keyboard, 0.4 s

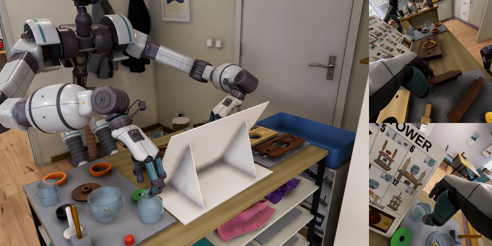R -119 463 701, 2 100 -2, 64 -3 -77, 60, tips 21 18 153, 30 98 154, 6 98 154. L 125 537 1221, -19 97 16, 64 0 77, 18, tips 22 -40 153, 34 -78 154, 10 -78 154. Base. Camera 588, -1 38 93, 100 3 0

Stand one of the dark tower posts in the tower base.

L> a22 r54 s15 k6 q9 l6 x15 thumb 0 -1 0 index 0 0 -1 middle -1 1 0
